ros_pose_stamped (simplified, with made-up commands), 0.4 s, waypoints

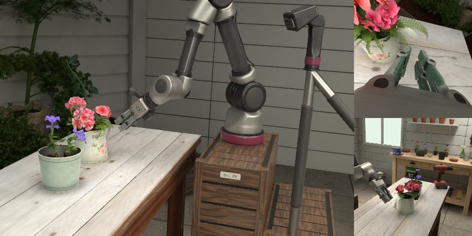R 692 168 120, 74 -11 -66, -16 -99 0, 21. Camera 44 1690 563, 27 -93 -24, -96 -28 4
pose: {position: {x: 0.6916, y: 0.1683, z: 0.1195}, orientation: {x: 0.908, y: -0.072, z: 0.411, w: 0.030}}
gripper: {position: 0.0207}

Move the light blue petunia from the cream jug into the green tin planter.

pose: {position: {x: 0.7021, y: 0.1600, z: 0.1115}, orientation: {x: 0.904, y: -0.075, z: 0.419, w: 0.031}}
